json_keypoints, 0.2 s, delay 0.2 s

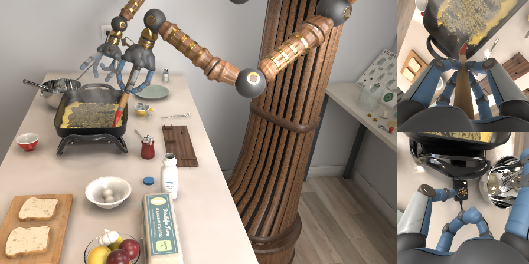R 577 -683 138, 46 10 -88, 20 -98 0, 55, tips 0 -37 179, 141 0 160, 0 38 178, 26 0 113. L 721 -209 277, 29 -19 -94, -60 -80 -3, 20, tips 0 20 178, 21 1 179, 0 -19 178, -19 0 178. Base. Camera 1450 920 844, -62 -61 -49, -73 68 8
{"right": {"points": [521.6, -694.8, 244.0, 569.0, -646.1, 138.1, 584.2, -719.9, 137.8], "thumb": [0.0, -37.2, 178.6], "index": [140.6, -0.3, 160.2], "middle": [0.4, 37.7, 178.5], "ring": [25.8, 0.1, 113.4]}, "left": {"points": [686.1, -186.5, 390.0, 709.4, -224.9, 276.9, 733.5, -192.7, 278.1], "thumb": [0.0, 20.4, 178.1], "index": [20.6, 0.6, 179.1], "middle": [0.4, -19.4, 178.1], "ring": [-19.2, 0.1, 177.6]}, "base": [0.0, 0.0, 0.000]}

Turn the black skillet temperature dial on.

{"right": {"points": [521.9, -694.1, 244.3, 569.3, -645.6, 138.4, 584.4, -719.2, 138.1], "index": [140.1, -0.4, 160.6], "middle": [0.4, 37.9, 178.4], "ring": [25.9, 0.1, 112.9]}, "left": {"points": [702.3, -195.3, 356.0, 750.2, -240.8, 255.0, 765.1, -220.4, 256.1], "thumb": [-2.0, 2.4, 168.1], "index": [-8.3, -0.3, 160.2], "middle": [-0.4, 7.6, 161.2], "ring": [7.8, 0.1, 160.5]}, "base": [0.0, 0.1, 0.000]}
